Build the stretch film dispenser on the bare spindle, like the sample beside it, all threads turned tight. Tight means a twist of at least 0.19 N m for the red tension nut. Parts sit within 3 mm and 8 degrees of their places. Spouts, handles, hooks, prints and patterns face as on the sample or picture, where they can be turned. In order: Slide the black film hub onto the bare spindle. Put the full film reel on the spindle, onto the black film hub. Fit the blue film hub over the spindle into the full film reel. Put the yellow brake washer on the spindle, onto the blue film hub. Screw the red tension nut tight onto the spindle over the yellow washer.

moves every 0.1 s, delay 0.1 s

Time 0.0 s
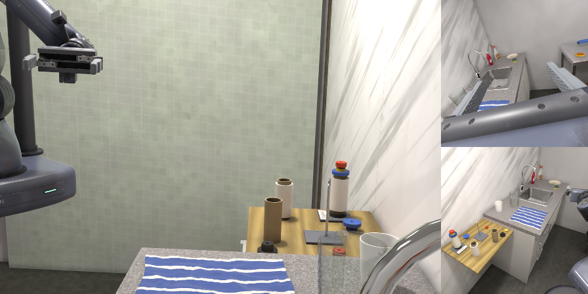C513 R426516495512507401401495488110e367447548

hold
R500501499502500496500
R502502499504500490500
R505504500508500481500
R507506500513500471500
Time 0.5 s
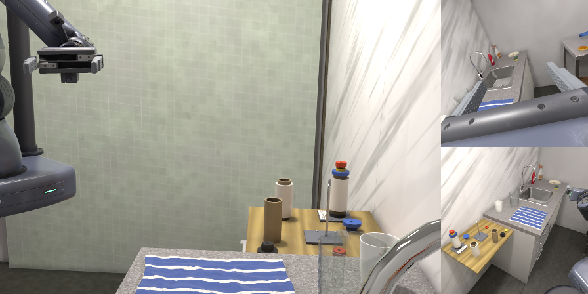C513 R427517495512510401401506488110e366447548

R508507499515502466500
R509508499517503465500
R509508500517504466500
R508507500517505466500
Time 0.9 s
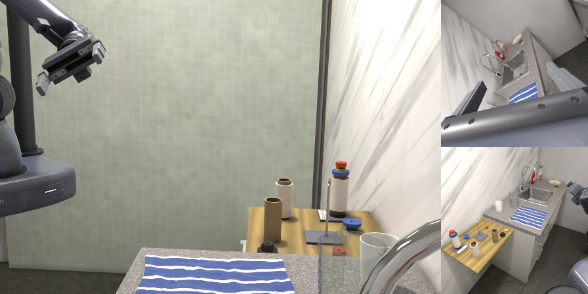C513 R431520495518525405416555498110e361447548

R509507500518506466500
R509508500519507467500
R509508501519509468500
R509507501520510468500
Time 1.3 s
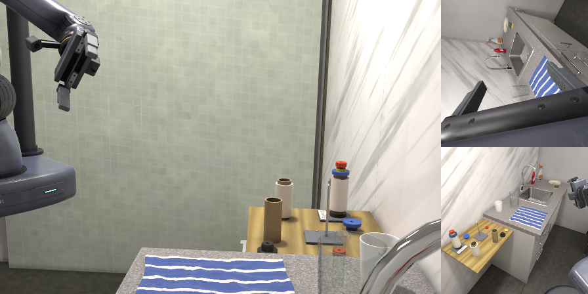C513 R435524495525539411454586524110e356448548

R509507500520511468500
R509507500521512469500
R509507501521513470500
R509507501522514470500
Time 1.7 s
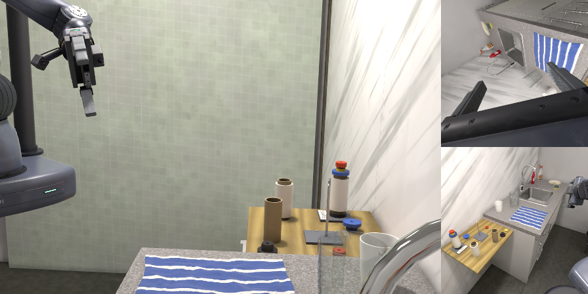C513 R439527496532551420503583555110e353448549

R509507501522514472500
R509506501522514473500
R509506501523516474500
R509507501524517475500
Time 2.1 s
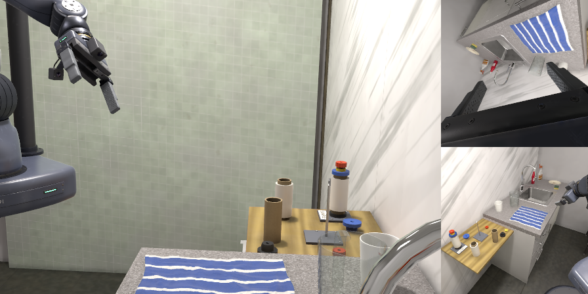C513 R443530496539561431547551572110e351449551

R509507501525517476500
R509506501525518476500
R509506501525518478500
R509506501526519479500
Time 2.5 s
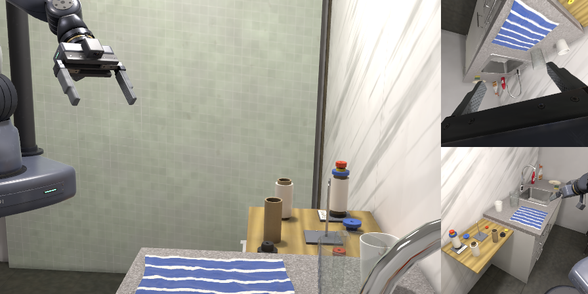C513 R448533497546569444576501565110e352448553

R509506501527519480500
R509506502528520481500
R509506502527520482500
R509505502528521483500
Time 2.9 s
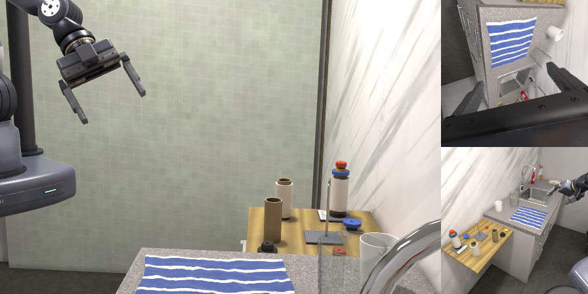C513 R452535498553574459584456531110e356448554

R508506501529521484500
R508506501529520486500
R509505502530521487500
R509505502531521488500
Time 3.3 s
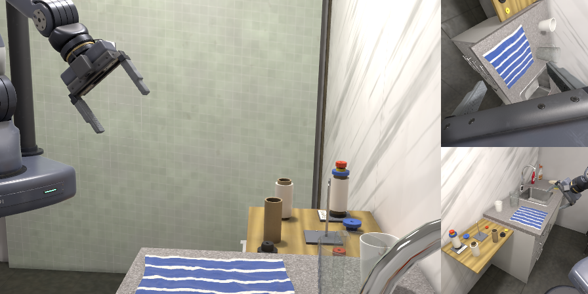C513 R456538498560576473573435481110e361447552

R509505502532521489500
R509505502532521490500
R509505502531520491500
R509504502532520493500
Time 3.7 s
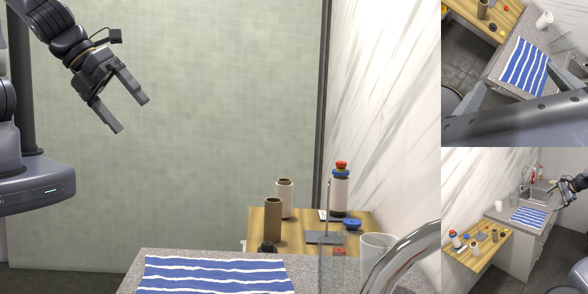C513 R460540499566574489549447431110e367447548

R508504502533520494500
R508504502533520495500
R507504501528517497500
R505503501520512498500
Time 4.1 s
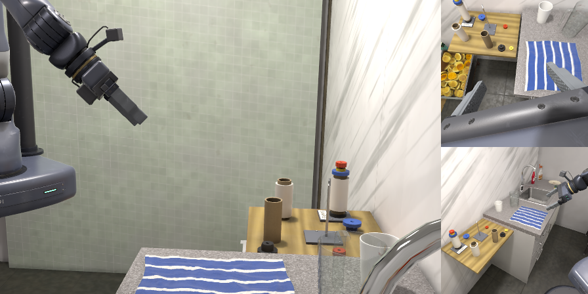C513 R464542500571570505521485403110e374447543

R503501501512506499500
R501500501505502499500
hold
hold
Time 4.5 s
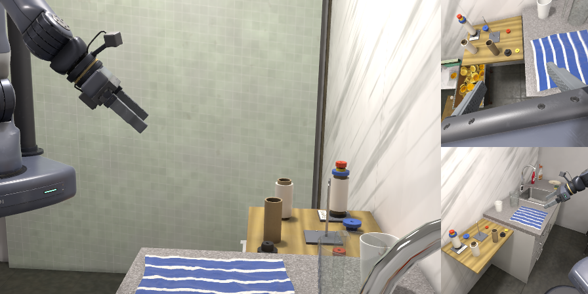C513 R465543501573568509512500401110e377448539

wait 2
B501501501
B506506507
B515516517
B525527528
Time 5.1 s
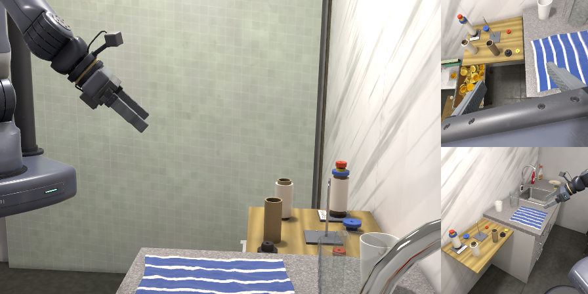C513 R466542501573568510513500401110e378448540

R503501500500500501500 B533535537
B538540543
B540543546
B539543545
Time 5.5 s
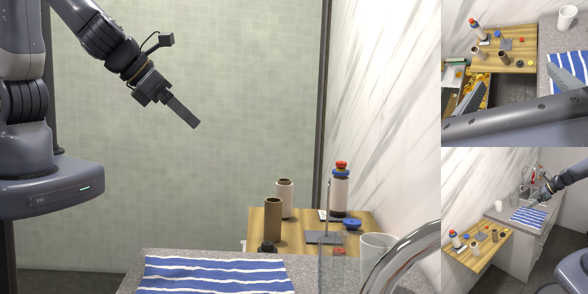C513 R491543515571568517524500403110e399448544

B535539541
B529532535
B521522525
B512512513
